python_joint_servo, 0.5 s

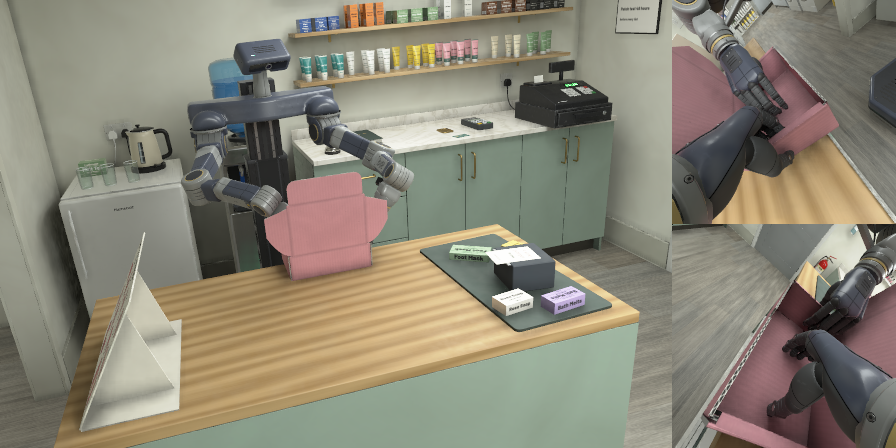R joints 9 78 -78 41 106 -69 -64, 607 16 876, 2 2 -100, 3 100 2, 85, tips 9 -5 123, 21 95 125, 3 95 124, -12 96 122, -28 97 106. L joints 18 80 -66 25 101 -90 -89, 631 164 893, 0 0 -100, 7 100 0, 11, tips 16 -36 123, 21 -62 125, 4 -63 124, -12 -63 120, -27 -62 109. Torso joints 529. Base. Camera 2095 -266 1555, -91 22 -35, 26 96 -8
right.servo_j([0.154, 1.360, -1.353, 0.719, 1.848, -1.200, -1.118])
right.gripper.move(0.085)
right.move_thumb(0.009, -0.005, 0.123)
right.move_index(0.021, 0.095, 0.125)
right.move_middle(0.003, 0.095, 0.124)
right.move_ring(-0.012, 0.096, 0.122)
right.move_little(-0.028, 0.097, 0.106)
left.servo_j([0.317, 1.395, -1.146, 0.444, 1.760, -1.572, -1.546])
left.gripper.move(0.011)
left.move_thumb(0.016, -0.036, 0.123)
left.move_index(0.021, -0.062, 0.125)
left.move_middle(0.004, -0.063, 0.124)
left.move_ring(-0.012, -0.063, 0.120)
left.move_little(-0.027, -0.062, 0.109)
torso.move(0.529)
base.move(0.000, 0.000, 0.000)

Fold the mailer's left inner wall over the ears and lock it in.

right.servo_j([0.148, 1.344, -1.360, 0.707, 1.846, -1.201, -1.124])
right.gripper.move(0.082)
right.move_thumb(0.015, -0.001, 0.124)
right.move_index(0.021, 0.094, 0.125)
right.move_middle(0.005, 0.095, 0.125)
right.move_ring(-0.012, 0.097, 0.122)
left.servo_j([0.300, 1.404, -1.145, 0.422, 1.763, -1.580, -1.556])
left.gripper.move(0.000)
left.move_thumb(0.020, -0.073, 0.105)
left.move_index(0.020, -0.040, 0.117)
left.move_middle(0.004, -0.052, 0.121)
left.move_ring(-0.012, -0.058, 0.120)
left.move_little(-0.027, -0.058, 0.109)
